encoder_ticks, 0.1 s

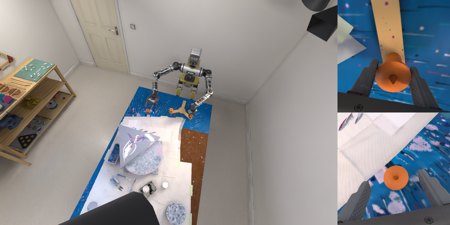R joints 68 50 -72 70 -133 53 47, 655 -416 866, 65 -21 -73, -31 -95 0, 76. L joints 78 18 -83 53 -102 86 -107, 582 148 826, 1 0 -100, -61 79 0, 48. Torso joints 363. Base. Camera 1725 27 2489, -55 -9 -83, -26 96 7
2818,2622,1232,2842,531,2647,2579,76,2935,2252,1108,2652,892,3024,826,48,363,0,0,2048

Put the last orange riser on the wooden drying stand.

2794,2567,1228,2733,528,2580,2552,76,2935,2253,1108,2652,892,3023,827,38,363,0,0,2048
